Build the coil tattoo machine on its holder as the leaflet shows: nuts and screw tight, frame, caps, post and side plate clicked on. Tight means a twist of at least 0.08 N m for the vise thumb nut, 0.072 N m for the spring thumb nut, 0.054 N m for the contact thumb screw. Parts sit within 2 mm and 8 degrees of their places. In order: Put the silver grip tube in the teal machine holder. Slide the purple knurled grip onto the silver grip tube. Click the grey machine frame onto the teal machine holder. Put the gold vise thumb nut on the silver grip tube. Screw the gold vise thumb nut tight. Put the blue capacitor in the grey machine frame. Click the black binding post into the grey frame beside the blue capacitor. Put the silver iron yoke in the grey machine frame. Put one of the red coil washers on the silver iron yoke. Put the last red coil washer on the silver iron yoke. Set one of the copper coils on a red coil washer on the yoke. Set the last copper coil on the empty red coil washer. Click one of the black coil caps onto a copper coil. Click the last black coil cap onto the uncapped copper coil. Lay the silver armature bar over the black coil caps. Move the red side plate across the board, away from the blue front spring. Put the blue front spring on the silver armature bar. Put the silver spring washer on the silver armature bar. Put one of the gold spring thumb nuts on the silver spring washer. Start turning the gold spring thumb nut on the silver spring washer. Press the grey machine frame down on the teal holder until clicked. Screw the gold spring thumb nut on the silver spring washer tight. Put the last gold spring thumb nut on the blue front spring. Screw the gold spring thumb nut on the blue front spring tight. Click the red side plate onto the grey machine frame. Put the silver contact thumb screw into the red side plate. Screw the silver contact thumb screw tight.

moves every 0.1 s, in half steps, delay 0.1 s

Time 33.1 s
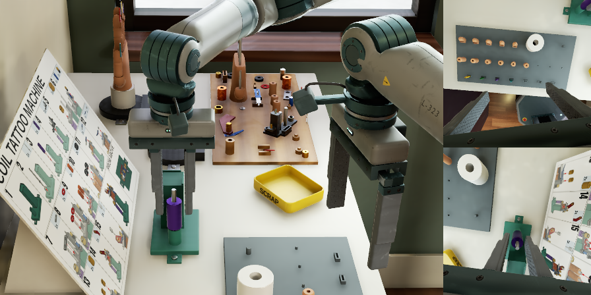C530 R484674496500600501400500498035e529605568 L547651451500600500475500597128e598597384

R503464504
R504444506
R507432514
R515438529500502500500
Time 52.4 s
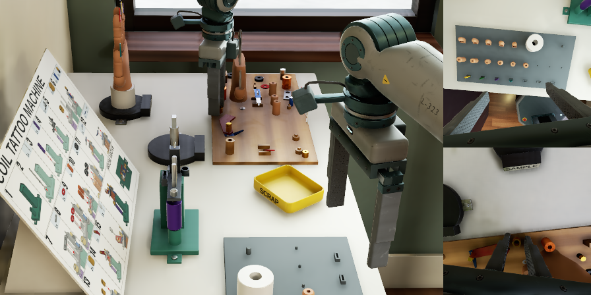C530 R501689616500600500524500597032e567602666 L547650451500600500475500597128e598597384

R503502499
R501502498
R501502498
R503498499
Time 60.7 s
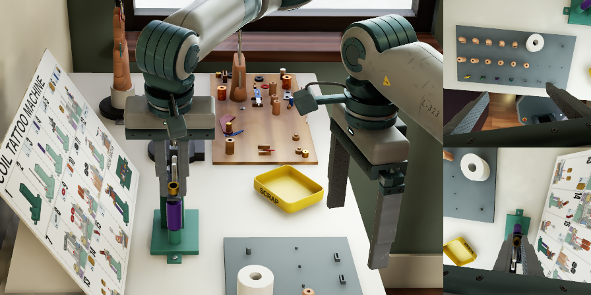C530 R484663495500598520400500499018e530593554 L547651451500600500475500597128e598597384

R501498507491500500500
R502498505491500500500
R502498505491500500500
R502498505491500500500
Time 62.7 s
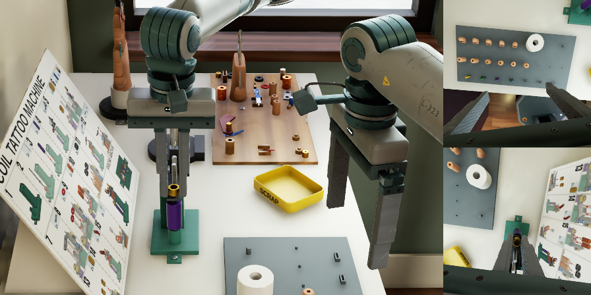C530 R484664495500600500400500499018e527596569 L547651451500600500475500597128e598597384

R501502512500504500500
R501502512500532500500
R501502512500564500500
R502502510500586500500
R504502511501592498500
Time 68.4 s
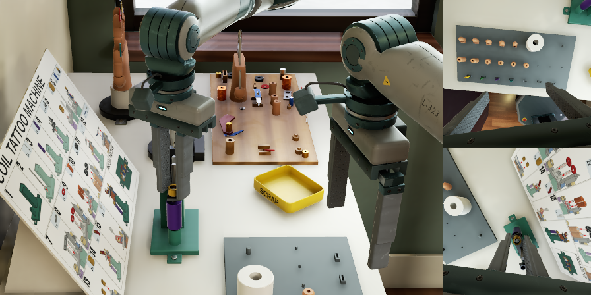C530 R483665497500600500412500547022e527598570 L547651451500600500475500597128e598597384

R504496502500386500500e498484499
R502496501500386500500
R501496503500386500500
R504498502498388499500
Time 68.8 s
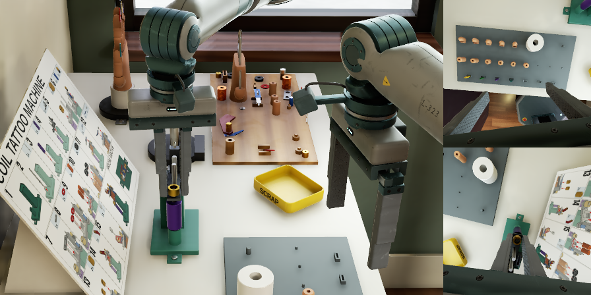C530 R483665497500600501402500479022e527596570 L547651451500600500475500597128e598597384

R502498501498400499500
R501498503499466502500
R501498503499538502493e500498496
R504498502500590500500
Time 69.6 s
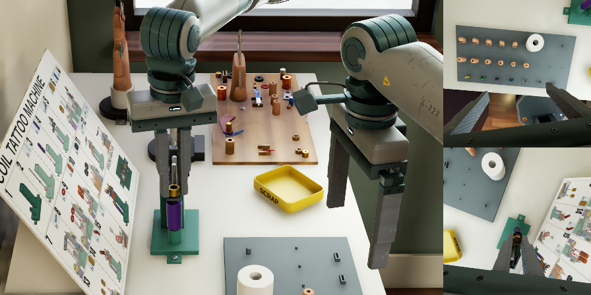C530 R484665497500600500401500483018e527596571 L547651451500600500475500597128e598597384

R502498501500614500500
R502498501500612500500e504508491
R502498501500600500500
R501498503500536500500
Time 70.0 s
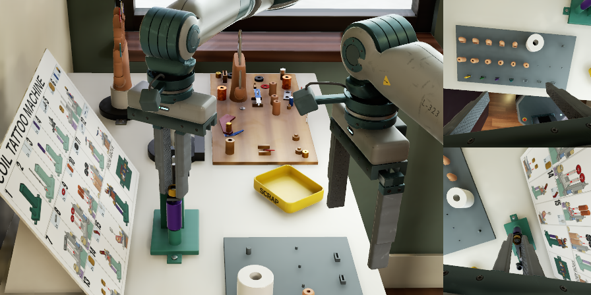C530 R484665497500600500414500551018e527599570 L547651451500600500475500597128e598597384

R501498503500462500510
R501498503499410502504
R503498504500390500500
R503498504500388500500e498486499
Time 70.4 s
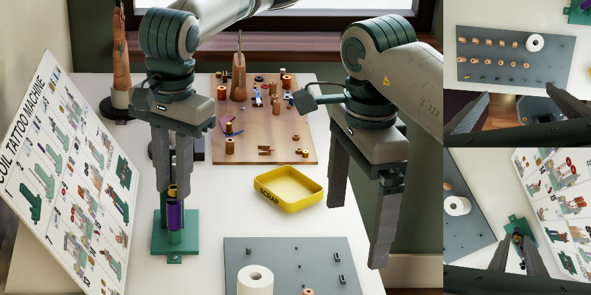C530 R483665497500600500412500547023e527598570 L547651451500600500475500597128e598597384

R504496502500388500500
R502496501500388500500
R502498501500386500500
R504498502498386499500
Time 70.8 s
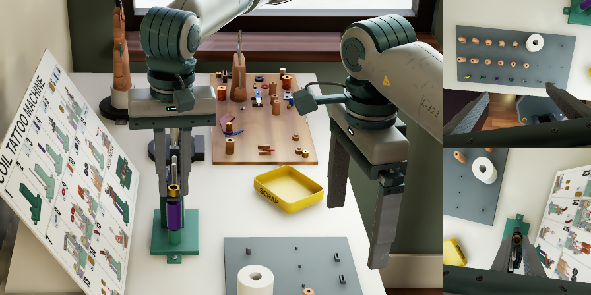C530 R484665497500600500402500480022e527596571 L547651451500600500475500597128e598597384

R504498502498400499500
R501498503500470500500e502496496
R501498503500548500492
R501498503500602500500
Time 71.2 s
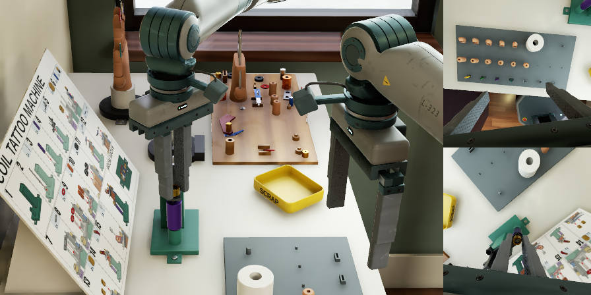C530 R484665497500600500427500431022e527595571 L547651451500600500475500597128e598597384

R502498501499622502500e503508495
R502498501500628500500
R502498501500628500495
R502498501500628500500
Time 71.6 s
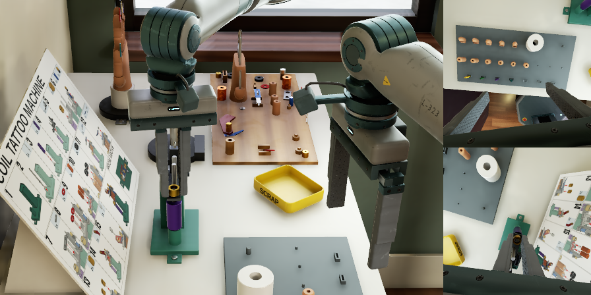C530 R484665497500600500400500492018e527596571 L547651451500600500475500597128e598597384

R502498501500620500500
R502498501500584500500
hold
hold
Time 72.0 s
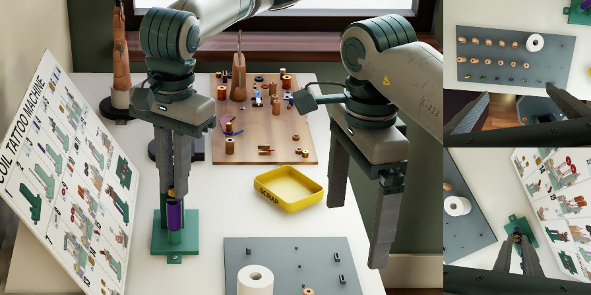C530 R484665497500600500419500559018e528599570 L547651451500600500475500597128e598597384

hold
hold
R501498503499500502510
R501498503499500502504
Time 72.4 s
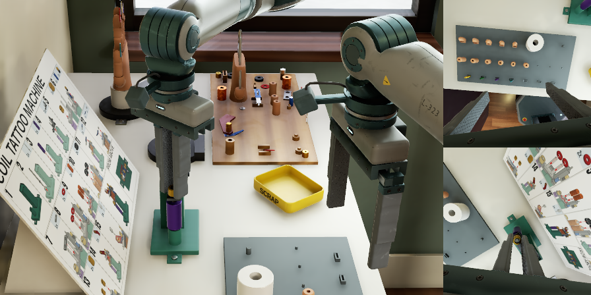C530 R484665497500600501423500563018e528599570 L547651451500600500475500597128e598597384

R503498504
hold
R503498504500492500500
R503498504500456500500e497486496
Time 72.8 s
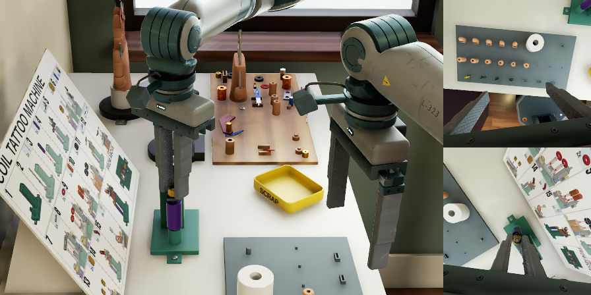C530 R484665497500600500423500563022e527599570 L547651451500600500475500597128e598597384

R504498502500416500500
R502496501500386500500
R502496501500376500500
R501496503500374500500
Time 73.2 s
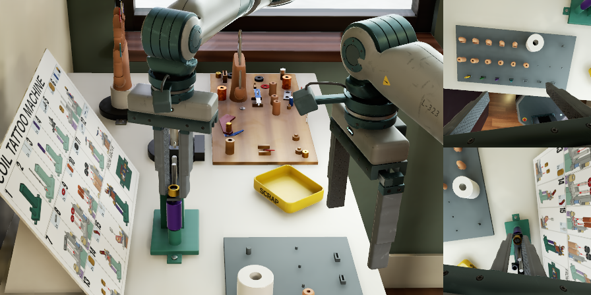C530 R484665497500600500401500517022e527597571 L547651451500600500475500597128e598597384

R503498504500374500500
R503498504500372500500
R501498503500386500500e498488495
R501498503500456500500
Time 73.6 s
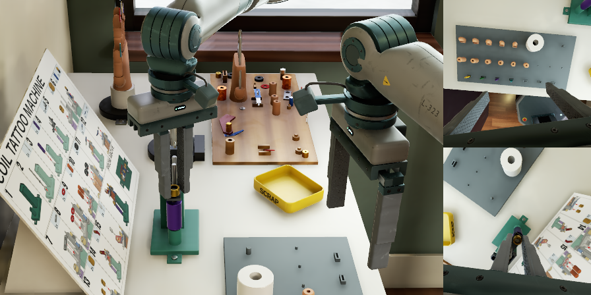C530 R484665497500600500418500443022e527596571 L547651451500600500475500597128e598597384

R501498503500534500493
R502498501498588499500
R504498502500608500500
R504498502500612500495e503506493
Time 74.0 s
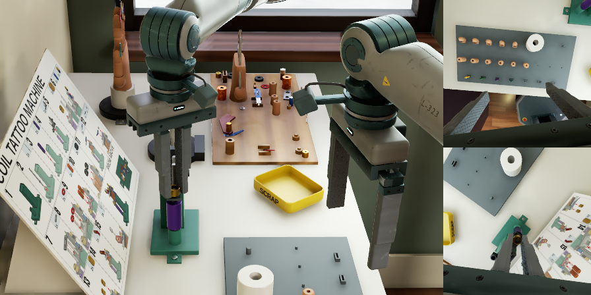C530 R484665497500600500409500458018e527595571 L547651451500600500475500597128e598597384

R504498502500614500500
R504498502500614500500
R504498502500612500500
R504498502500612500500
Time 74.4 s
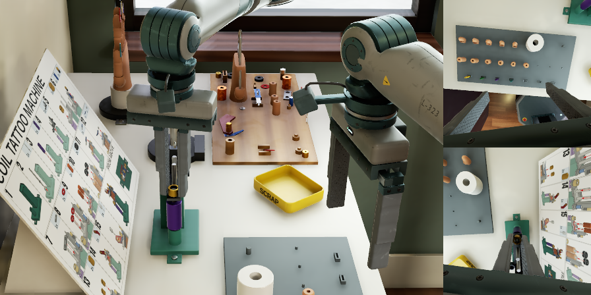C530 R484665497500600500404500527018e527597571 L547651451500600500475500597128e598597384

R502498501500600500500
R502498501500536500500
R501498503500462500510e500492496
R501498503500410500504
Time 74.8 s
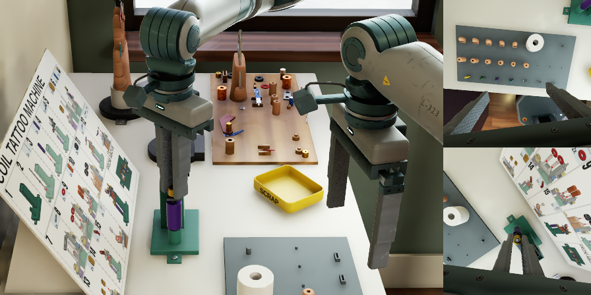C530 R484665497500600500424500565019e528599570 L547651451500600500475500597128e598597384

R501496503500392500500
R504496502500388500500
R504496502498388499500
R501498503498386499500e499490497
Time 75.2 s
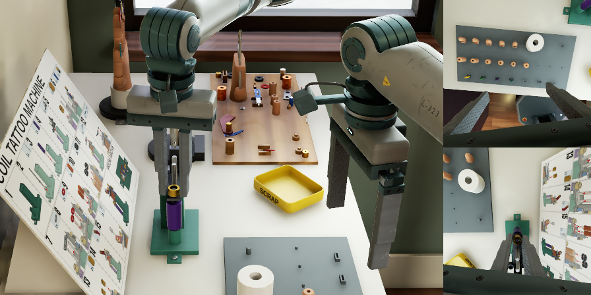C530 R484665497500600501400500506022e527597570 L547651451500600500475500597128e598597384

R501498503500386500500
R501498503499388502500
R504498502499400502500
R503498504500464500500
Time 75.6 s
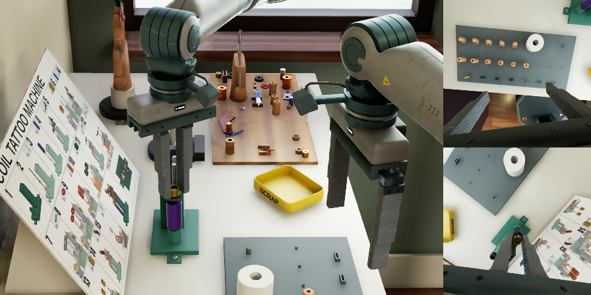C530 R484665497500600500420500440022e527595571 L547651451500600500475500597128e598597384

R501498503500538500493e502500492
R501498503500590500500
R503498504500610500500
R503498504500614500500
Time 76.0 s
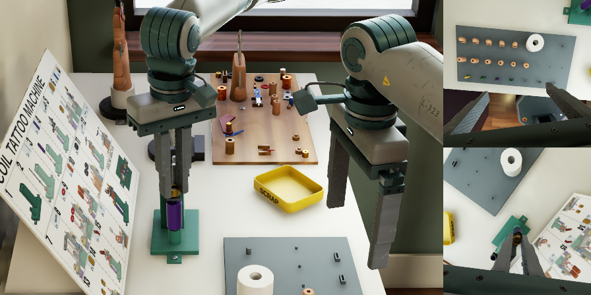C530 R484665497500600500409500458018e527595571 L547651451500600500475500597128e598597384

R503498504500614500495e503508493
R503498504500612500500
R503498504500612500500
R503498504500612500500
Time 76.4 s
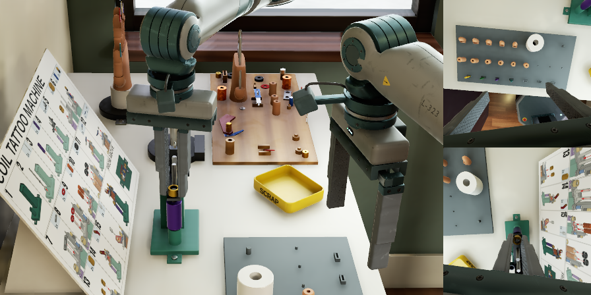C530 R484665497500600500404500527018e527597571 L547651451500600500475500597128e598597384

R503498504500600500500
R503498504500536500500
R503498504500462500510e498490495
R503498504500410500504
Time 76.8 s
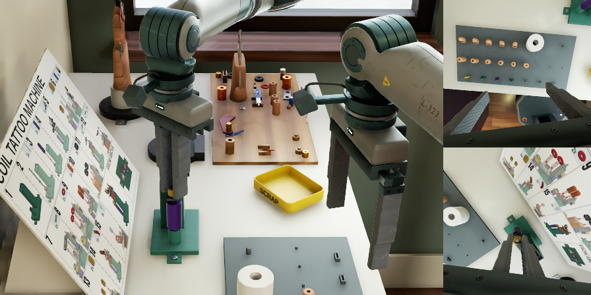C530 R484665497500600500424500565018e528599570 L547651451500600500475500597128e598597384

R503498504500392500500
R502496501500388500500
R502496501500386500500
R502498501500386500500
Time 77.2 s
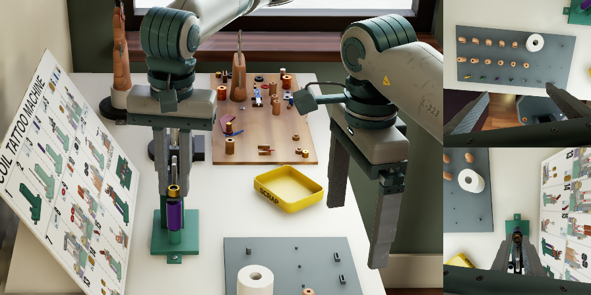C530 R484665497500600500400500506022e527597571 L547651451500600500475500597128e598597384

R504498502500388500500
R504498502498388499500e499490497
R501498503498400499500
R501498503499470502500
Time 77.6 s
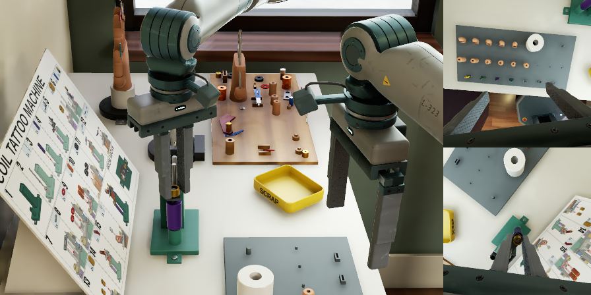C530 R484665497500600500420501440022e527595571 L547651451500600500475500597128e598597384

R501498503499548502492
R502496501499602502500e503508495
R503498504500622500500
R503498504500628500500
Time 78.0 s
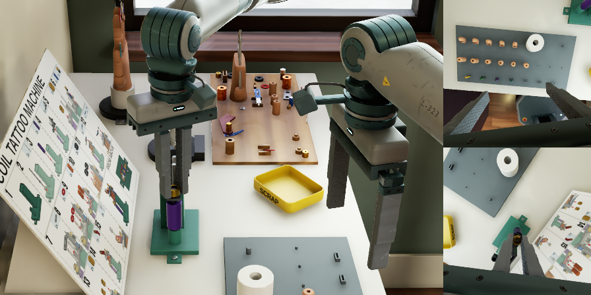C530 R484665497500600500407500463018e527596571 L547651451500600500475500597128e598597384

R503498504500628500495e503512488
R503498504500628500500
R503496504500620500500
R503496504500584500500
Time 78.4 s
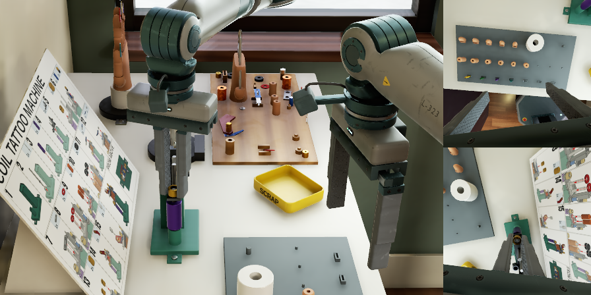C530 R484665497500600500408500540018e527598571 L547651451500600500475500597128e598597384

hold
hold
hold
hold
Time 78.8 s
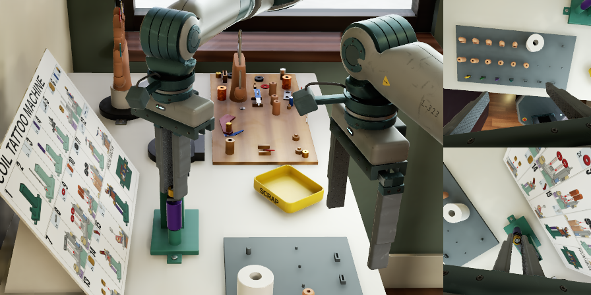C530 R484665497500600500423500563018e527599570 L547651451500600500475500597128e598597384

R503496504500500500510
R503496504500500500504
R502498501500492500500
R502500501500456500500e499490493
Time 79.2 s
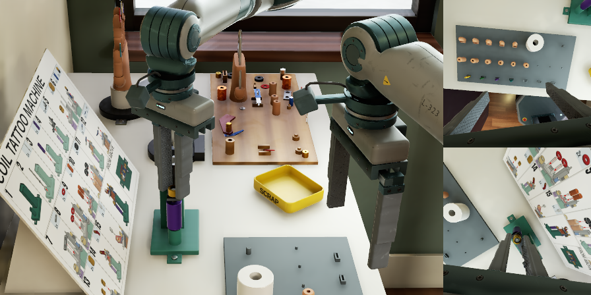C530 R484665497500600500423500563022e527599570 L547650451500600500475500597128e598597384

R502500501500416500500
R501496503500386500500
R502496501500376500500
R502496501498374499500
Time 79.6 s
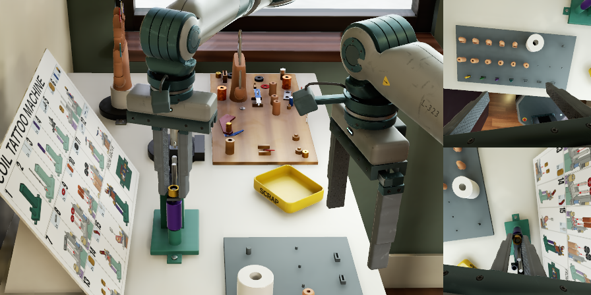C530 R484665497500600501401500517022e527597570 L547651451500600500475500597128e598597384

R502498501500374500500e499486497
R503498504500372500500
R501498503500386500500
R501498503498456499500
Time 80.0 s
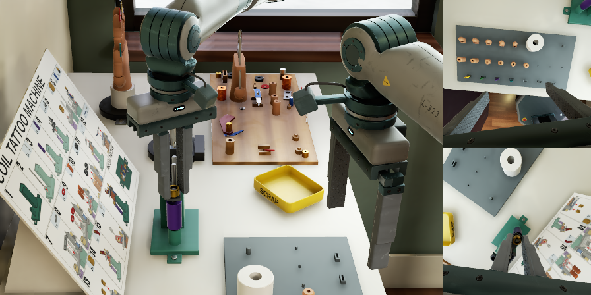C530 R484665497500600501418500443022e527595571 L547651451500600500475500597128e598597384

R502498501498534499493
R504498502499588502500
R502498501499608502500e503508495
R502498501500612500500
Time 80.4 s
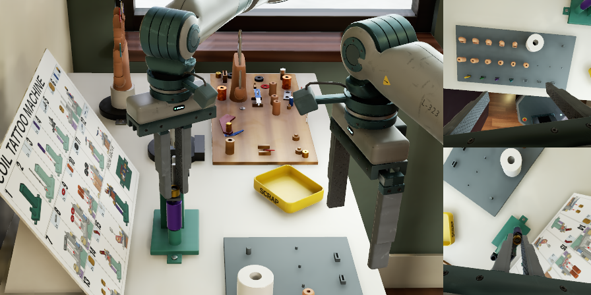C530 R484665497500600500409500458018e527596571 L547651451500600500475500597128e598597384

R502498501500614500495
R502498501500614500500
R502498501500608500500e505510494
R502498501500586500500
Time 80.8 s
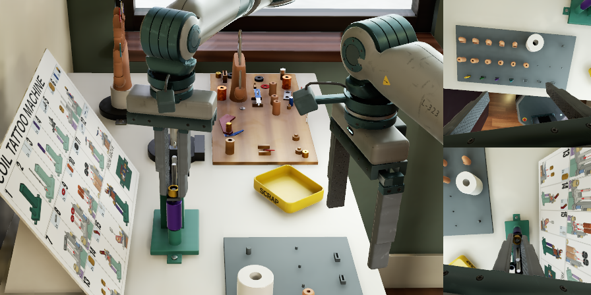C530 R484665497500600500404500527018e527597570 L547651451500600500475500597128e598597384

R502498501500562500500
R502498501500546500500
R502498501500540500500
R502498501499538502500
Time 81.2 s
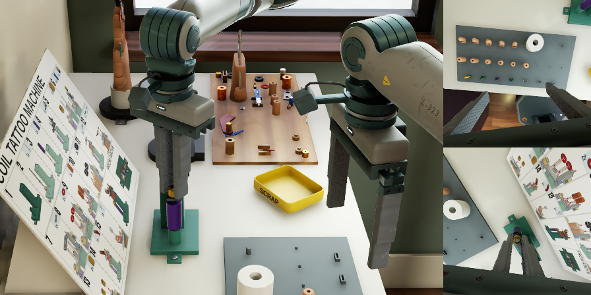C530 R484665497500600501421500562018e527598570 L547651451500600500475500597128e598597384

R502498501499528502500
R502498501500484500500
R502498501500436500510e499488497
R502498501500402500504
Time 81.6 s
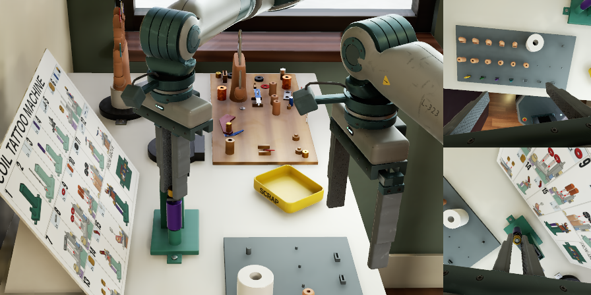C530 R484665497500600501425500566018e528599570 L547651451500600500475500597128e598597384

R501498503500390500500
R503496504498386499500
R503496504498386499500
R503498504500388500500
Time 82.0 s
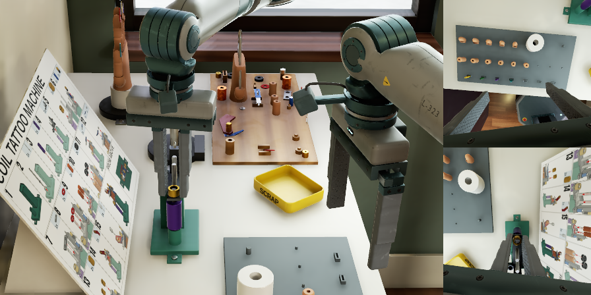C530 R484665496500600500400500505022e527597570 L547651451500600500475500597128e598597384

R503498504500388500500e498488495
R502498501500388500500
R501498503499400502500
R502498501499464502500
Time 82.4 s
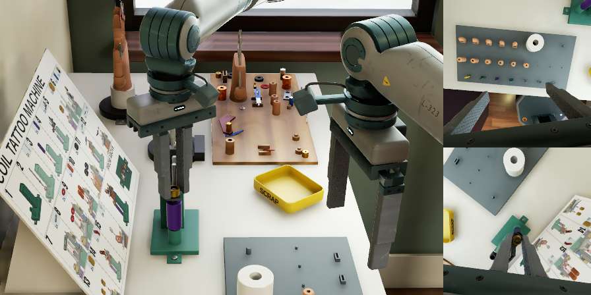C530 R484665497500600500420500440022e527595571 L547651451500600500475500597128e598597384

R501498503500538500493
R503498504500590500500e502502492
R502498501500608500500
R502498501500612500495
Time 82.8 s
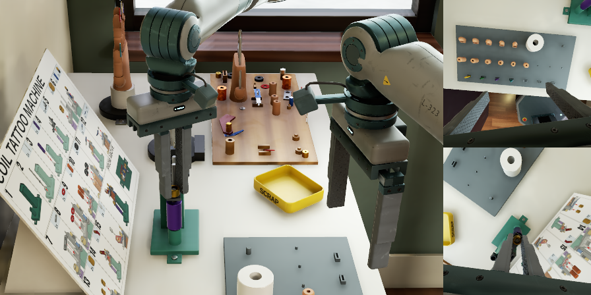C530 R484665497500600500409500458018e527595571 L547650451500600500475500597128e598597384

R502498501500614500500
R502498501500614500500
R501498503499612502500
R501498503499612502500
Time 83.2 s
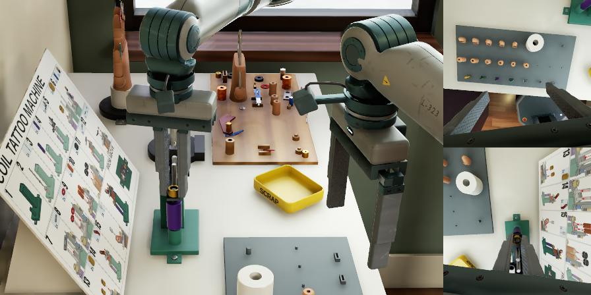C530 R484665497500600501404500527018e527597570 L547651451500600500475500597128e598597384

R504498502499600502500e503508495
R504498502500536500500
R504498502500462500510
R504498502500410500504
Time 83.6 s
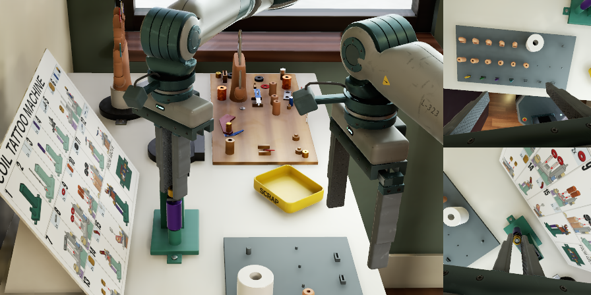C530 R484665497500600500424500565021e527598570 L547651451500600500475500597128e598597384

R501496503500392500500
R501496503500388500500
R501496503498388499500e497486496
R501498503498386499500
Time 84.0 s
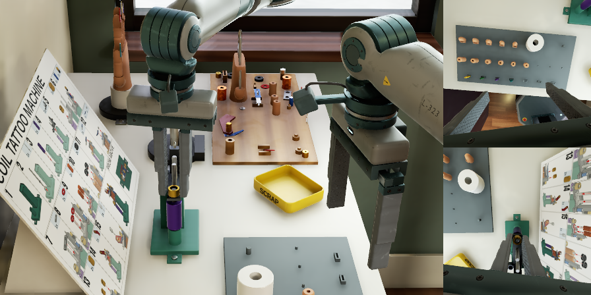C530 R484665497500600500400500506022e527597570 L547651451500600500475500597128e598597384

R501498503500386500500
R504498502500388500500
R502498501500402500500
R502498501500470500500
